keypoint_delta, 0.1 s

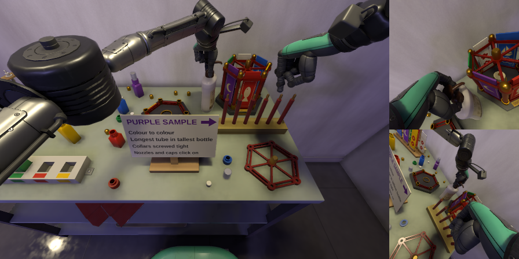R 221 227 341, 1 100 -1, -49 2 87, 0, tips 21 44 80, 17 48 125, 6 43 74, -10 40 66, -22 39 60. L 57 300 561, 5 100 0, 3 0 -100, 24, tips 16 -28 124, 24 -67 125, 7 -67 125, -10 -42 56, -22 -42 51. Base. Head 0 40. Camera 1278, 0 75 66, 100 0 0

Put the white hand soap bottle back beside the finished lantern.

R500500500t500500500i500500500m500500500r500500500l500500500 L500499500499501512500501487t500501500i500499500m500499500r500501500l500500500 B500500500
